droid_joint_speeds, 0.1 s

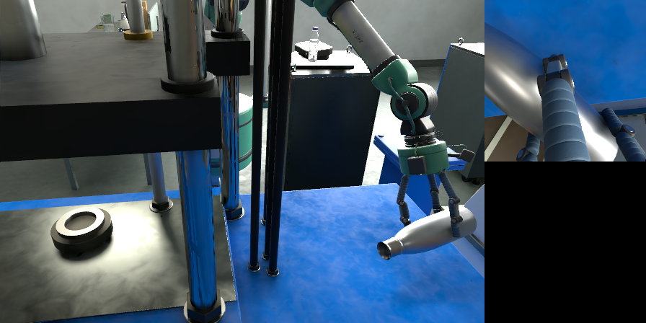R joints -31 24 39 64 -13 27 114, 856 459 98, 44 14 -89, -85 -25 -46, 95. Torso joints 163. Camera 1440 -71 644, -86 12 -49, 13 99 0

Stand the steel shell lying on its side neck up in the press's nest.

[0.04, -0.04, -0.05, 0.08, 0.28, -0.02, -0.56, 0.30, 0.000]
